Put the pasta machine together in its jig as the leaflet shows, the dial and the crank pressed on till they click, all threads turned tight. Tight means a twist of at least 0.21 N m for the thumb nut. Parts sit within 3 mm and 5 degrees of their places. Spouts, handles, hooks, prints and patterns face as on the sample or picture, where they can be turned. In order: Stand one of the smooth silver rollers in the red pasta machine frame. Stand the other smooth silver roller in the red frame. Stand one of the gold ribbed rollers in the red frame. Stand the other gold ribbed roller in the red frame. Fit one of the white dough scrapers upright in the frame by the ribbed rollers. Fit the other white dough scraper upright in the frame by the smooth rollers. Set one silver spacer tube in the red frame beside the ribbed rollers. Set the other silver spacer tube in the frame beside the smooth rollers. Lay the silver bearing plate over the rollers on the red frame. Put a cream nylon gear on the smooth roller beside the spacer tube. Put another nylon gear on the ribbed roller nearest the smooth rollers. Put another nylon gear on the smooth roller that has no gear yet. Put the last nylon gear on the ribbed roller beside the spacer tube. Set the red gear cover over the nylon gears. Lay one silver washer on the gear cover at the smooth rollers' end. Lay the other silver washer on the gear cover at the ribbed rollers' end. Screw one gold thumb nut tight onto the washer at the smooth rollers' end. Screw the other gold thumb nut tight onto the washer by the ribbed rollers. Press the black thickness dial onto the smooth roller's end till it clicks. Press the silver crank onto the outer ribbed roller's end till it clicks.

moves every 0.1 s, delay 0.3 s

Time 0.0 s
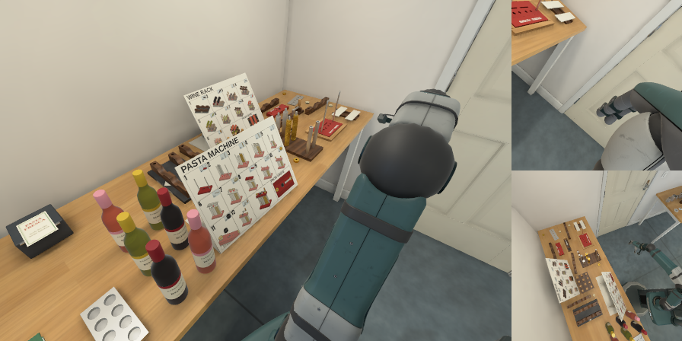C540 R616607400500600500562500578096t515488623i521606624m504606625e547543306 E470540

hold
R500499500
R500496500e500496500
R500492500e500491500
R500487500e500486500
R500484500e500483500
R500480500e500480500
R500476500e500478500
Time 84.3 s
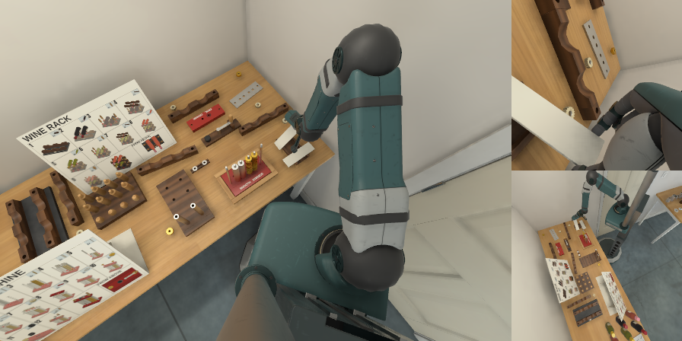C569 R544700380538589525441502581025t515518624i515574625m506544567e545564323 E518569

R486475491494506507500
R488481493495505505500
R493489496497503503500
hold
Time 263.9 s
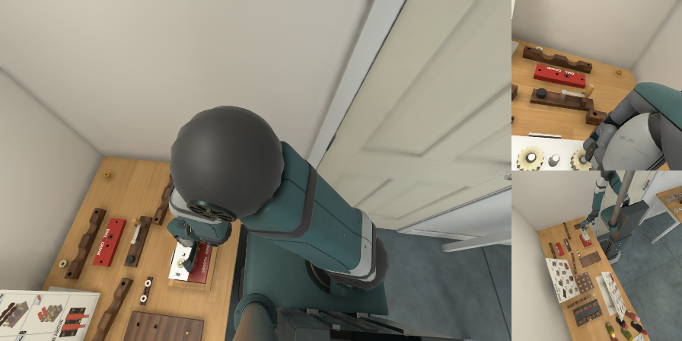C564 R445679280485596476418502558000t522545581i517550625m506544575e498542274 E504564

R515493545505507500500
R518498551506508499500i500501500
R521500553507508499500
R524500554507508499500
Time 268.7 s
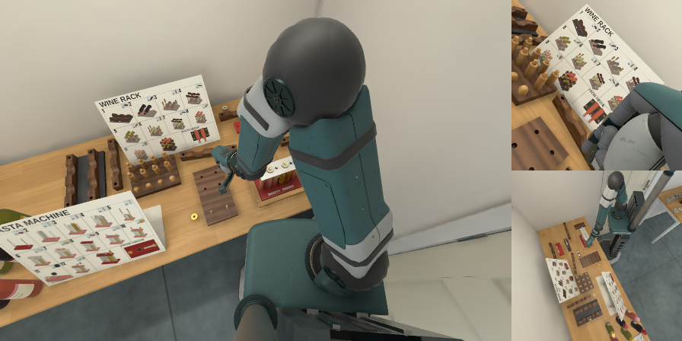C564 R472673340488599507440487579000t521544580i518548625m506544574e515540298 E504564

B555501523
R499500499 B551502520
B541502518
R500499499 B526501513
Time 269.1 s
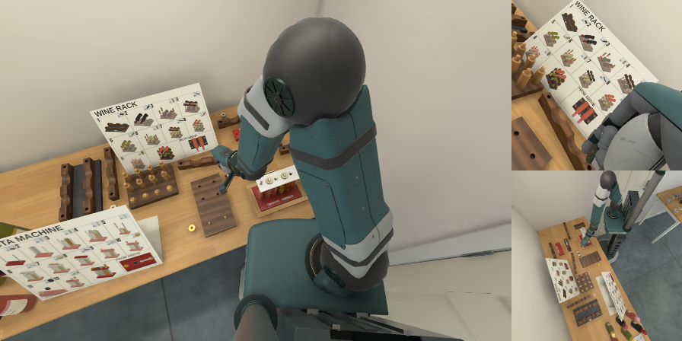C564 R472673340488599507440487579000t521544580i518548625m506544574e515540299 E504564

hold
hold
hold
hold
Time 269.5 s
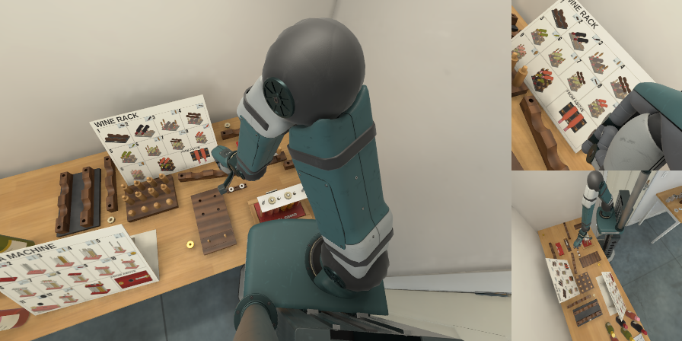C564 R472673339488599506440488579000t521544580i518548625m506544574e515540295 E504564

hold
hold
hold
hold
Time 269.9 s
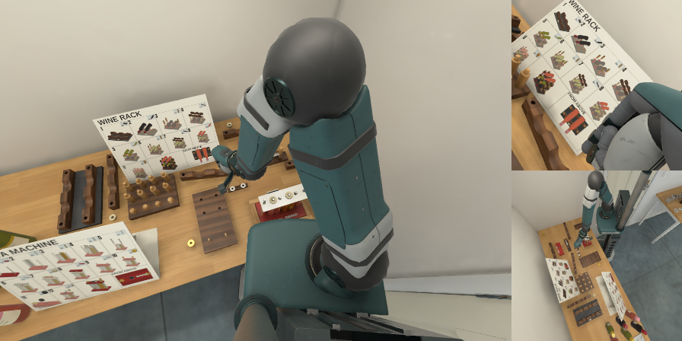C564 R472673340488599507440487579000t521544580i518548625m506544574e515540297 E504564

hold
R500497505500500500500
R500495510501501500500
R500501521502502499500
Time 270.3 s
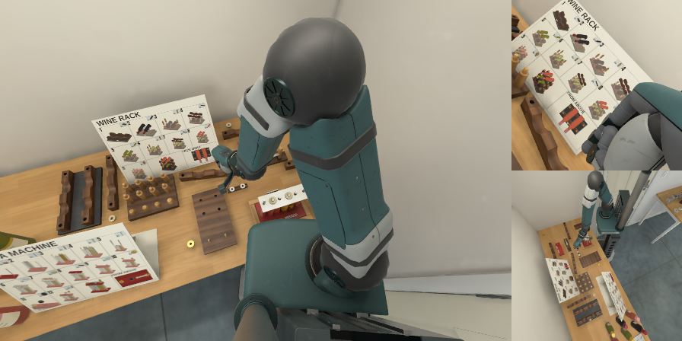C564 R472673340488599507440487579000t521544580i518548625m506544574e515540297 E504564

R500510531502502498500
R499518541503502497500
R499521548504502498500
R500522552504502497500
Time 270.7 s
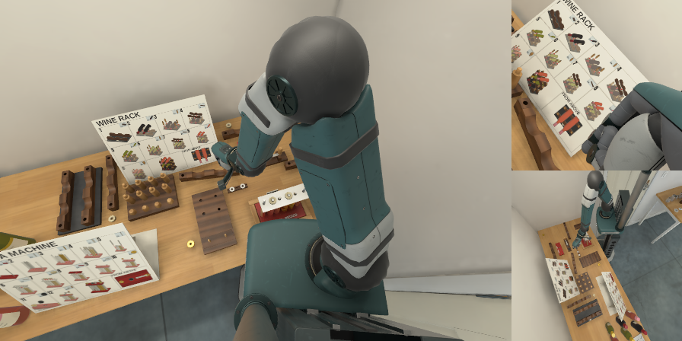C564 R472673346489599509442486580000t521544580i518548625m506544574e514542301 E504564

R501522553504502497500
R500523553505501497500
R500523553505501497500
R501523553505501497500
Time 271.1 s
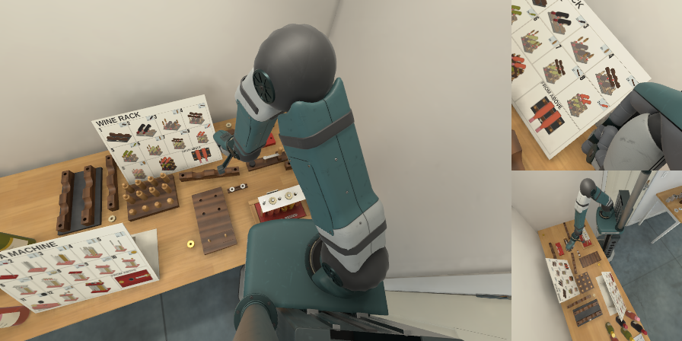C564 R472681365493599513443485581000t521544580i518548625m506544574e512553313 E504564

R501522553504500497500
R501522553504500497500
R501523553505500496500
R501523553505499496500
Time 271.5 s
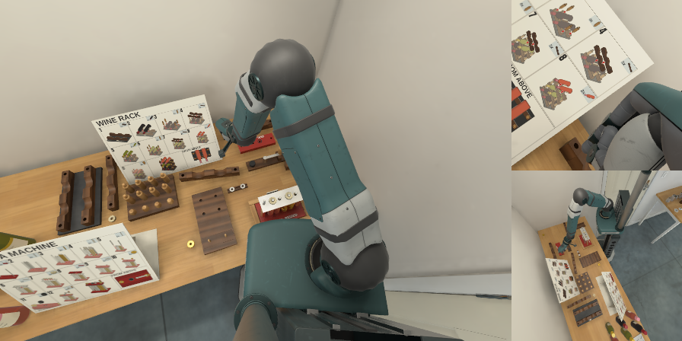C564 R472691387498598519444483581000t521544580i518548625m506544574e511566324 E504564

R501523552505499496500
R500521549504499497500
R500520543504499497500
R501518531
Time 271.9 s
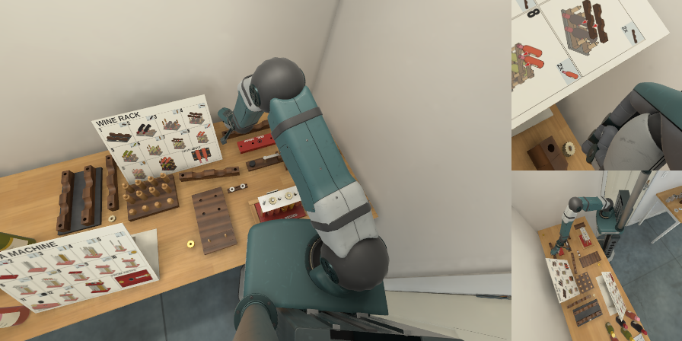C564 R472700409503597524442482579000t521544580i518548625m506544574e511582333 E504564

R501516518502500499500
R500510508
R500504503
hold
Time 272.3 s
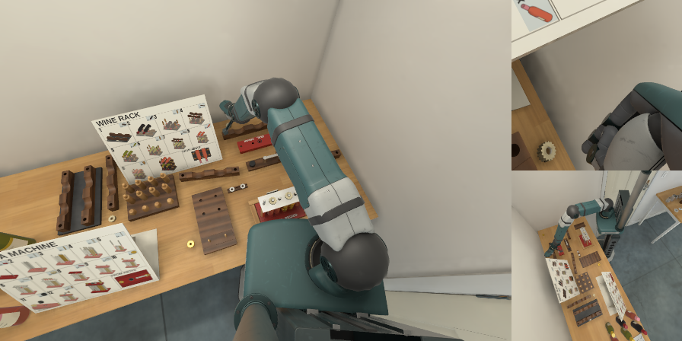C564 R472709424507596528440482578000t521544580i518548625m506544574e512596338 E504564

hold
hold
R496507501500499500500
R491515503
R490523503500499500500
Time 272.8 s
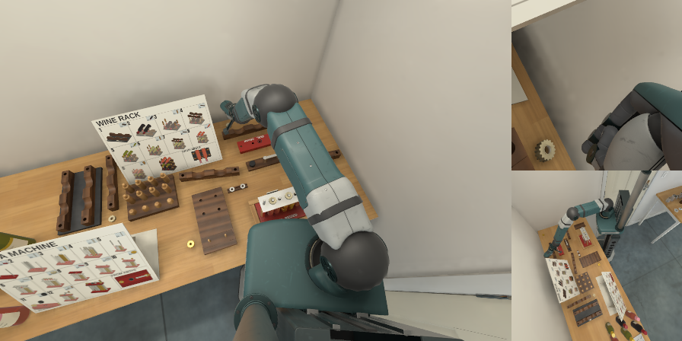C564 R472710426507596528440481578000t521544580i518548625m506544574e512598338 E504564

R491526503500499500500
R495525501
R498522500
R499516500
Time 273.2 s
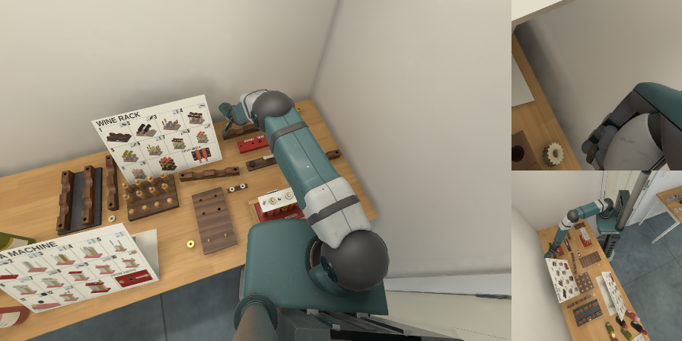C564 R469717427507596528439481577000t521544580i518548625m506544574e510607339 E504564

R500511500
R500505500
hold
hold
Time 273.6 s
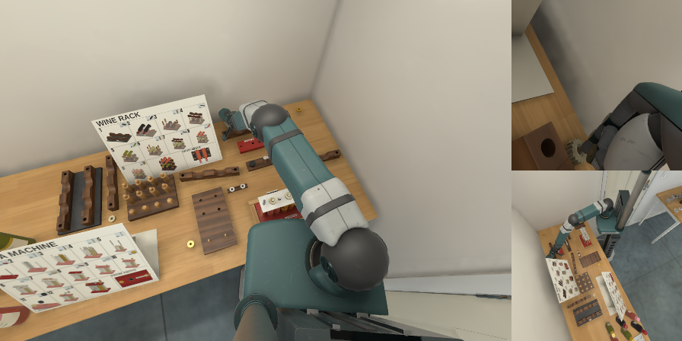C564 R468725427506596528439481577000t521544580i518548625m506544574e510615339 E504564

Ri499500500
hold
R502501503i499501500
R505501506500501500500
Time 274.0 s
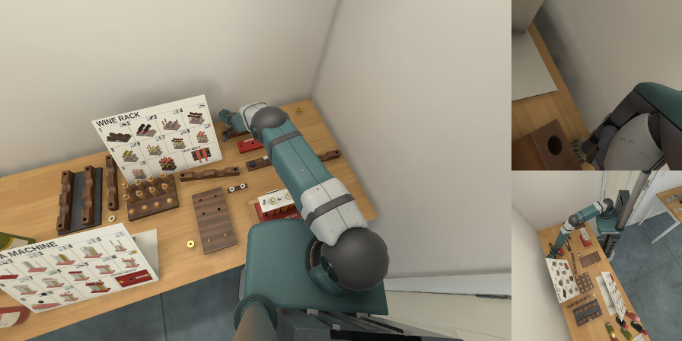C564 R468726427506596529439481577000t521544580i518548624m506544574e510615339 E504564

R507501508
R507501508500501500500
R506501508500501500500
R506500507500501500500i499503501
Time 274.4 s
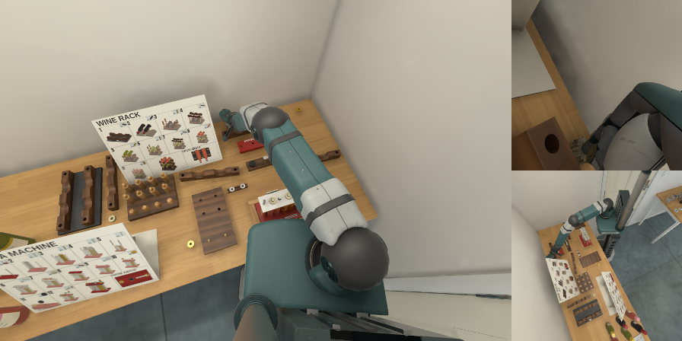C564 R469726429507596529440481578000t521544580i517546624m506544574e511616339 E504564

R505495505500501500500
R503488502i499504501
R501479499i499502501
R502473494i500501500
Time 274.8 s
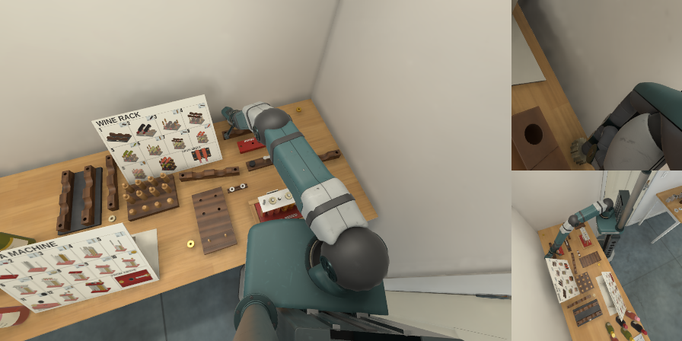C564 R472726432507596528441481578000t521544580i517547624m506544574e512617339 E504564

R502474492501498498500i500501500
R502481490501496496500i500499500
R500490491501494494500i500498500
R499495492501492492500i500499500
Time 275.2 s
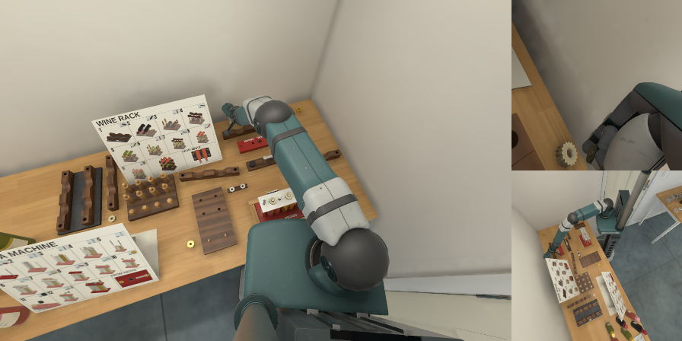C564 R473717431507595529441481578000t521544580i517548624m506544574e512606339 E504564

R499499493501491491500
R500499493502491491500
R500499492502491491500
R499499492502490491500
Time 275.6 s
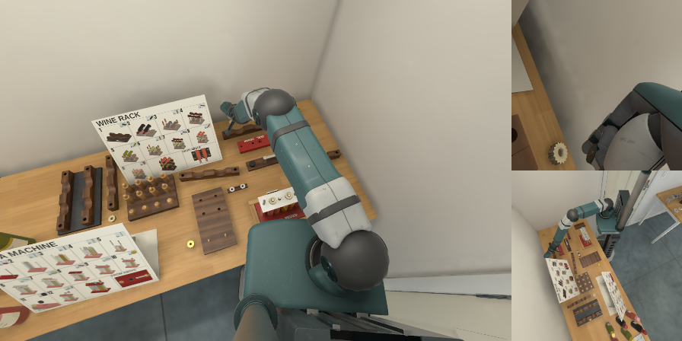C564 R473713427513594532432485572000t521544580i517547624m506544574e511601339 E504564

R498498492502490491500
R499499492502491491500
R499499493501492493500
R500499495501494494500
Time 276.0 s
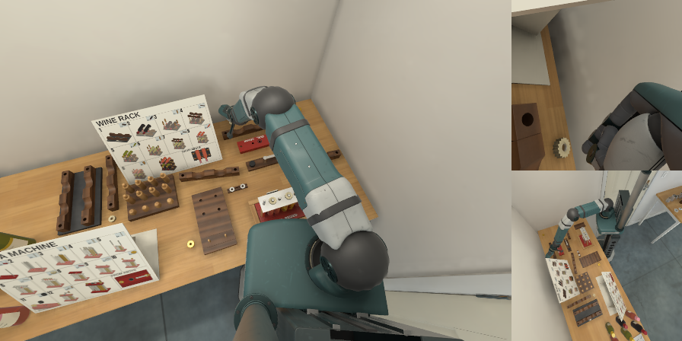C564 R473713424521591537422493562000t521544580i517547624m506544574e510598338 E504564

hold
R500500499
R500500500500500500500
hold
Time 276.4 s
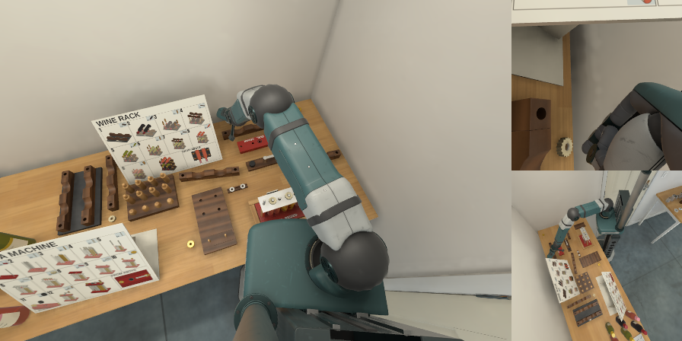C564 R473712422526588541415500553000t521544580i517547624m506544574e510597337 E504564

Ri500501500
Rt500500508i499509503
Rt498492529i497528505
Rt496468542i497547502
Rt495450532i499548497
Rt497455514i501533495
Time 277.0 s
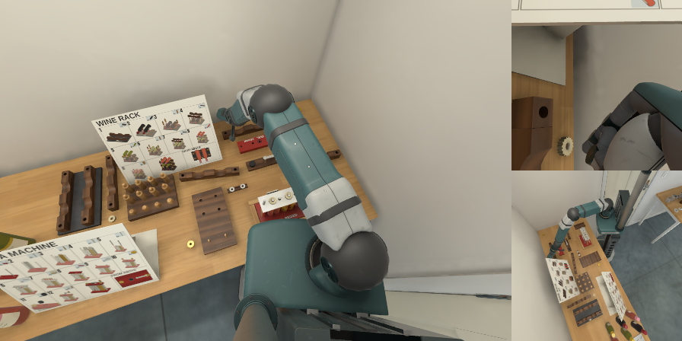C564 R473712422526588541415500553000t521543592i516557627m506544574e509597337 E504564

Rt498472500i501516496
hold
hold
hold
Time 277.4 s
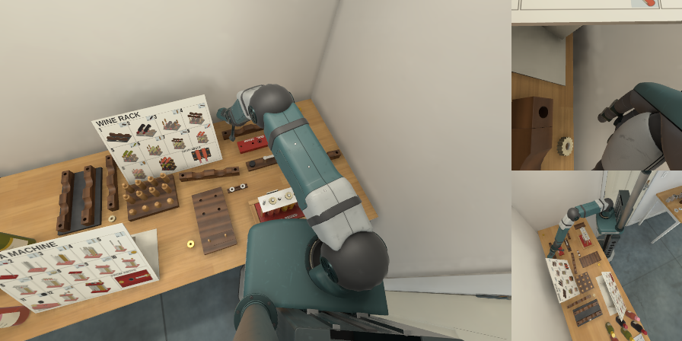C564 R473712422526588541415500553067t516492624i515604624m506544574e510597337 E504564

R498497503t500510501i500495501
R496496506499501501500t500516500i500489501
R493503510498502502500t500515498i500486501
R491512514497503502500t500511492i500487494
R492517512497502501500t501513484i500487486
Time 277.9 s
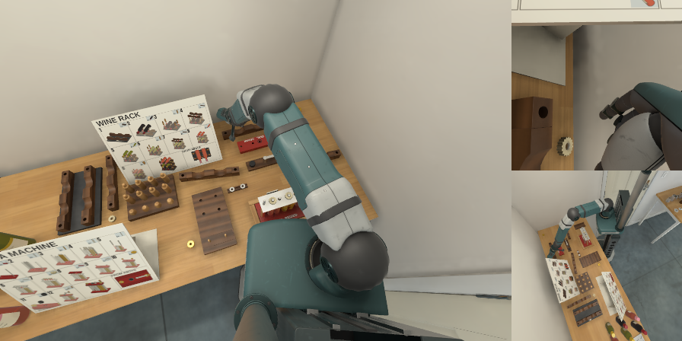C564 R472712423525588541415500553064t515494624i515602625m506544574e509597337 E504564

R494517508498502501500i500488484
R497511503t501510490i501490489
R499504501t500504496i501497495
Rt500505499i501498499
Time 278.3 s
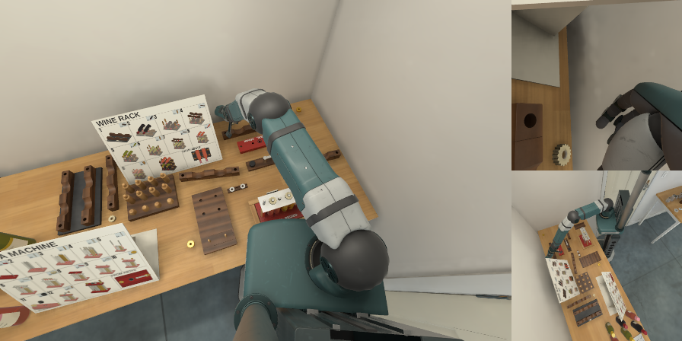C564 R469717427525590536417501556034t517513613i516581615m506544574e509607338 E504564

Rt499501500i500498500
Rt499503499i500496499m500500498
Rt500499500i500499500m500499500
R501501500t501500500i500499500m500500501
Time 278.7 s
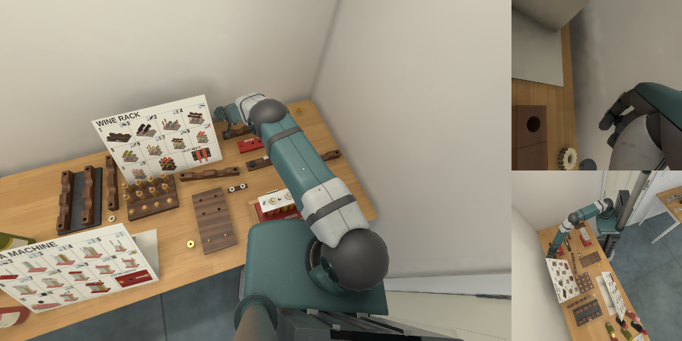C564 R468718428525590536417500556024t516520607i517575608m506544574e509608338 E504564

R503508504i500498500m500500501
R505517507500501500500t500503499i500496499m500500497
R506524510500502500500t500501500i500501500m499500500
R507526511m500500501
R506522509500501500500i500502501
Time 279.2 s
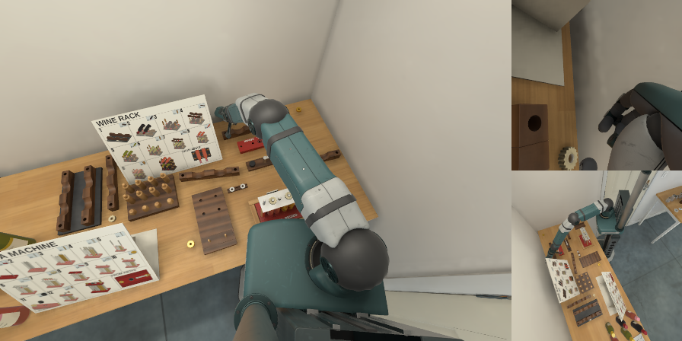C564 R469721429525590536418500557022t517521606i517571607m506543574e509613339 E504564

R505516506t500499500
hold
R501502501
hold
